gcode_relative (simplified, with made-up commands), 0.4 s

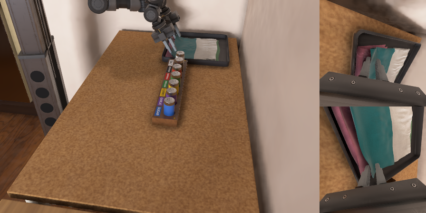R 527 21 37, 48 -14 -87, 83 -25 50, 16. L 578 193 37, 48 -14 -87, 83 -25 50, 16. Base. Camera 306 -1279 677, 9 79 -61, 99 -12 0

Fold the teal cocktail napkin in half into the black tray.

T1 G91 G1 X-9.3 Y3.8 Z27.4 A-0.6 B-0.4 C0.0 S16.2
T2 G91 G1 X-9.8 Y3.3 Z27.4 A-0.5 B0.1 C0.0 S15.9
